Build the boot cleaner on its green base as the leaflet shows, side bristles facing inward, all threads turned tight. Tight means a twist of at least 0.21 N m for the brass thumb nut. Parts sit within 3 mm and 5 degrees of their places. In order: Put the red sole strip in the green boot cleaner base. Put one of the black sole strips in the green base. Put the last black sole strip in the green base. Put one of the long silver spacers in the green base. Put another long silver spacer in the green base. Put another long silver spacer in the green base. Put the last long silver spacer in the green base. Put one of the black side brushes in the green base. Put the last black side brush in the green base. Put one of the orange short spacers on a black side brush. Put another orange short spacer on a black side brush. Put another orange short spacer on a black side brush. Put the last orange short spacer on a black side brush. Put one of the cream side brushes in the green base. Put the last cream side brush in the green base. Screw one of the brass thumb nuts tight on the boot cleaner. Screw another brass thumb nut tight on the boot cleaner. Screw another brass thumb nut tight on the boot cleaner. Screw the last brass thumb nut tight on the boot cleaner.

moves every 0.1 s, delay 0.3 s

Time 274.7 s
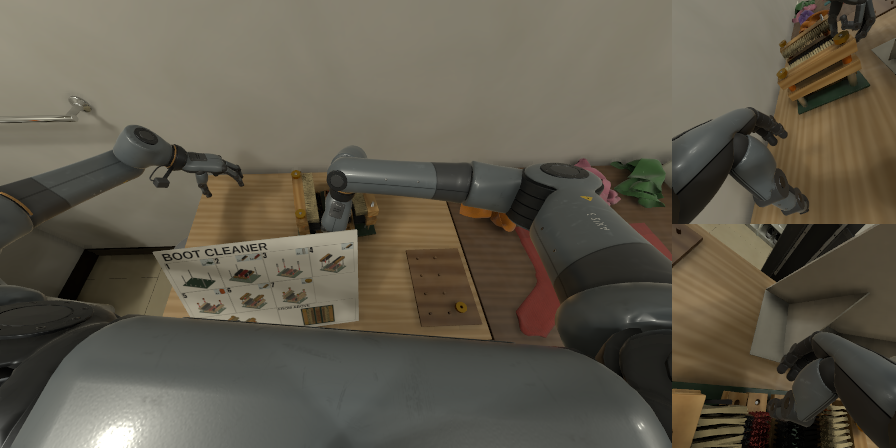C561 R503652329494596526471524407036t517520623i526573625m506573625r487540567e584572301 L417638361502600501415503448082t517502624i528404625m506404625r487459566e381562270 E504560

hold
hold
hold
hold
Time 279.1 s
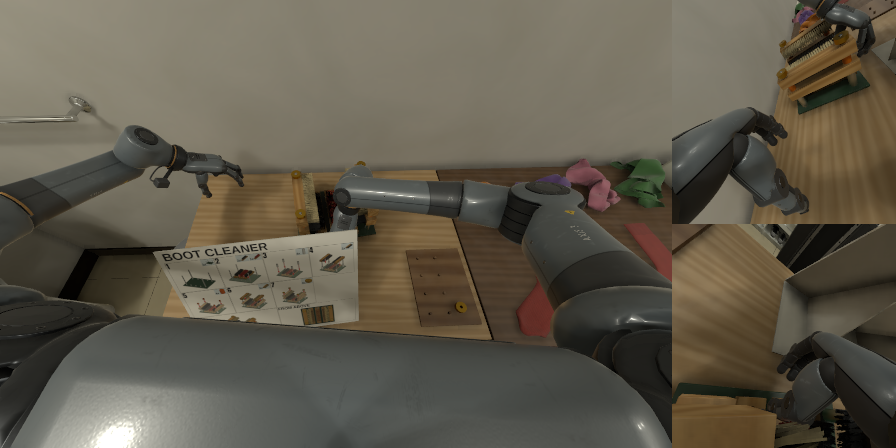C561 R508665330493596526471523407036t517520623i526573625m506573625r487540567e583579298 L417638361502600501415503448082t517502624i528404625m506404625r487459566e381562270 E504560

hold
R501500500
R501500500
R502500500
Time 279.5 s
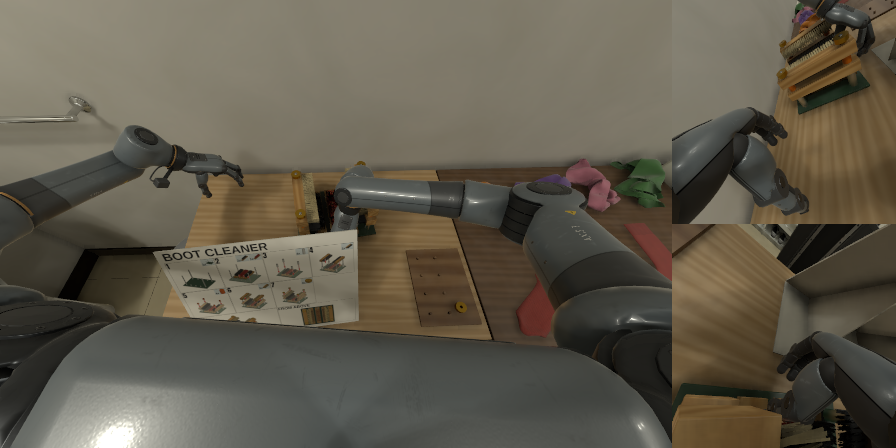C561 R509665330493596526471523407036t517520623i526573625m506573625r487540567e584578298 L417638361502600501415503448082t517502624i528404625m506404625r487459566e381562270 E504560

R502500500
hold
R501500500
hold
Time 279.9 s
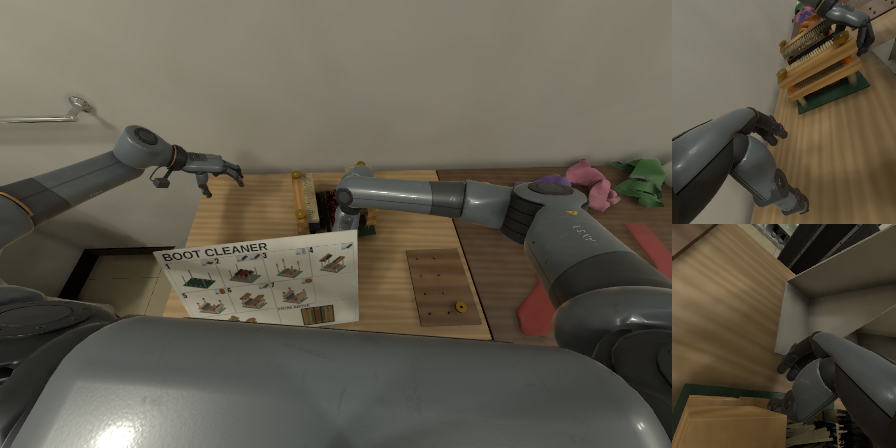C561 R510665330493596526471523407036t517520623i526573625m506573625r487540567e584578298 L417638361502600501415503448082t517502624i528404625m506404625r487459566e381562270 E504560

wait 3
R495497499500499500500
R490494497
R488488496
R488483497
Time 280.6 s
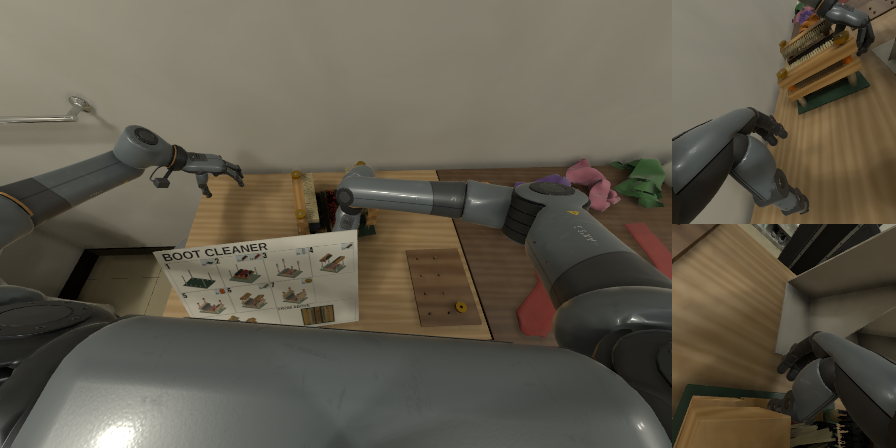C561 R510665330493596526472523407036t517520623i526573625m506573625r487540567e584578298 L417638361502600501415503448082t517502624i528404625m506404625r487459566e381562270 E504560

R490473498e500487506
R491465499500501500500e503482507
R495459503499504500500
R498456507497508500500
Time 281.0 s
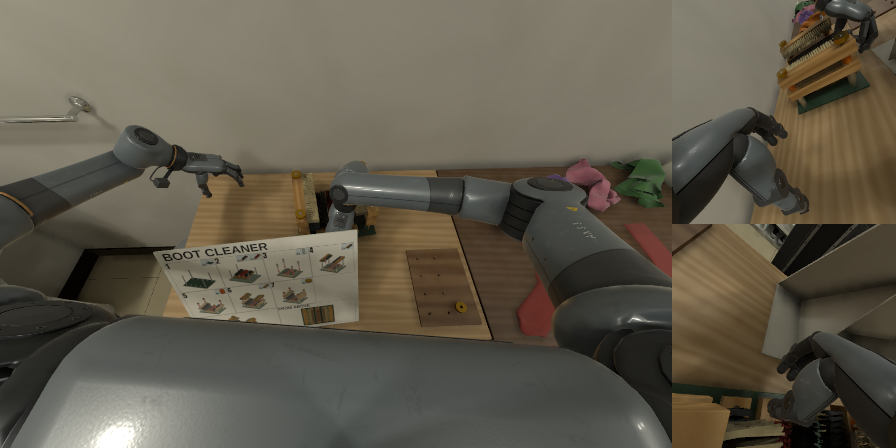C561 R505659328493596526472523407036t517520623i526573625m506573625r487540567e583577299 L417638361503600501415503448082t517502624i528404625m506404625r487459566e381562270 E504560

R502453513495512499500
R505452517494515499500
R505454519494516500500
R506460520494517500500e505482502
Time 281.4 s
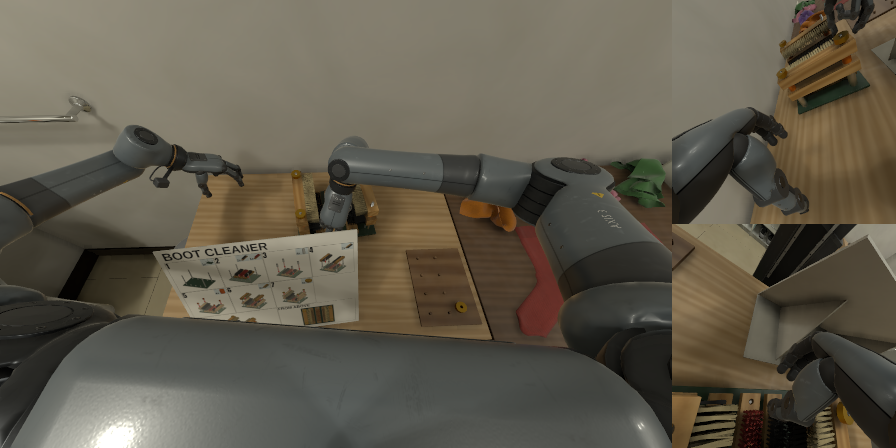C561 R503641330495597524465521409036t517520623i526573625m506573625r487540567e585569301 L417638361503600501415503448082t517502624i528404625m506404625r487459566e381562270 E504560

R507474520495517500500e503486502
R507487521497518501500
R508496521497518501500
R508498521497518501500
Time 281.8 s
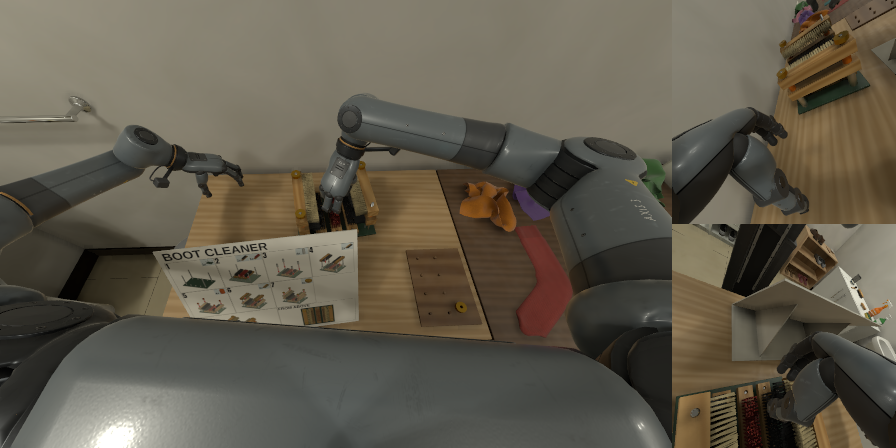C561 R506623338501599517444514419036t517520623i526573625m506573625r487540567e587562303 L417638361503600501415503448082t517502624i528404625m506404625r487459566e381562270 E504560

R508499521498518501500
R508499520498518500500
R507499521498518501500
R507499521498518501500
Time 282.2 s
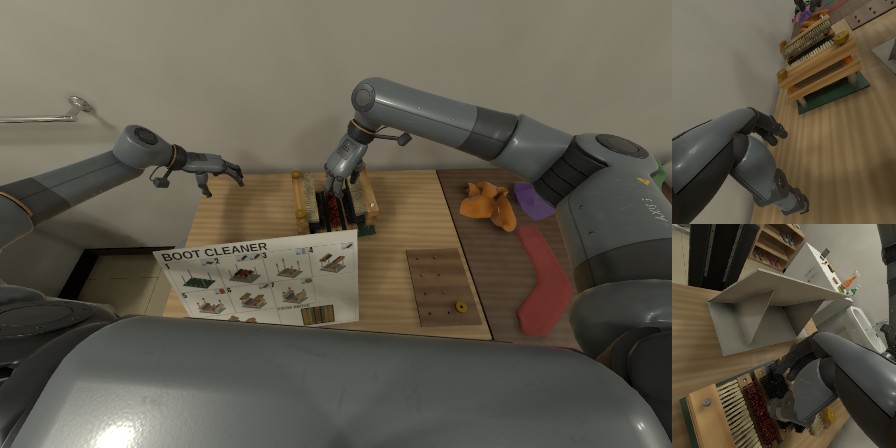C561 R509621347503599511424510436036t517520623i526573625m506573625r487540567e588560302 L417638361502600501415503448082t517502624i528404625m506404625r487459566e381562270 E504560

R508498521498518502500
R509498521498518502500e503498499
R509499521499519502500e504496499
R508499521499519502500
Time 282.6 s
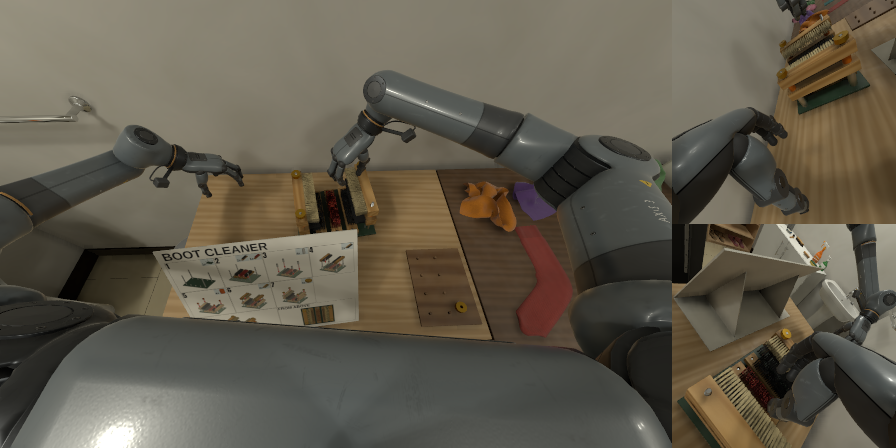C561 R512620356505600507409507459036t517520623i526573625m506573625r487540567e589561302 L417638361502600501415503448082t517502624i528404625m506404625r487459566e381562270 E504560

R508498520499518502500
R508498521499518502500
R508499520499517502500
R508501519499516502500
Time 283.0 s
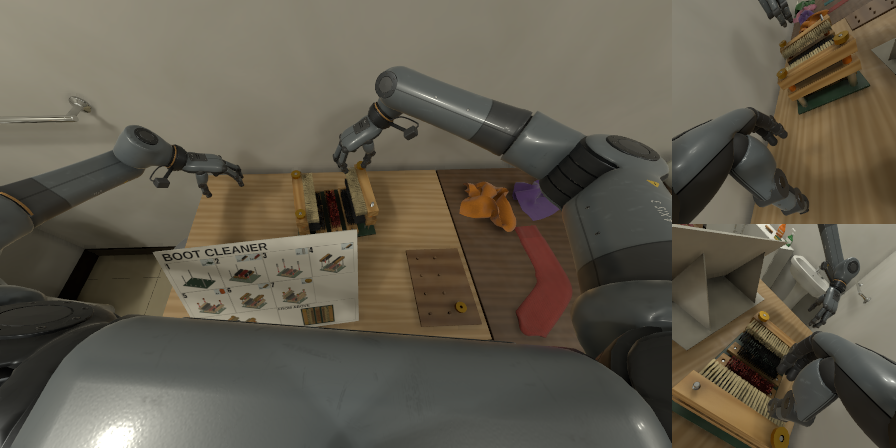C561 R516620365503600503401504485036t517520623i526573625m506573625r487540567e590560301 L417638361502600501415503448082t517502624i528404625m506404625r487459566e381562270 E504560

R507505516499515501500
R506509513500513501500
R506513511500511500500
R506515510500510500500
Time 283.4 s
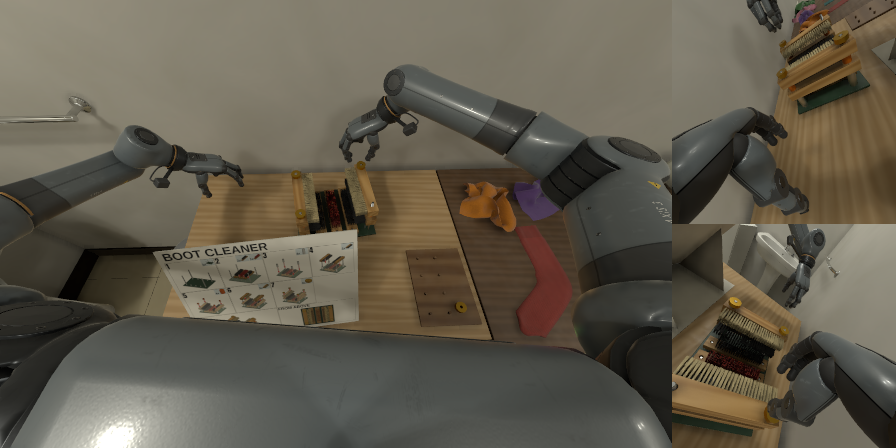C561 R519620374501600501401501510036t517520623i526573625m506573625r487540567e591560301 L417638361502600501415503448082t517502624i528404625m506404625r487459566e381562270 E504560

R504513508501508500500
R503509505501506500500
R502504503
hold
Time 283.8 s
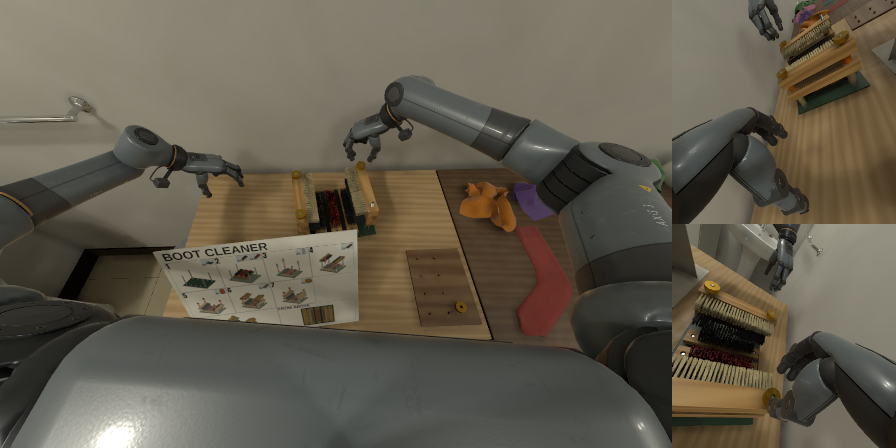C561 R521626378501600500404501527036t517520623i526573625m506573625r487540567e590562301 L417638361502600501415503448082t517502624i528404625m506404625r487459566e381562270 E504560

R500500500
hold
R501501500t500499500i500501500m500501500
R501504500
R501509500i500501500e498502501
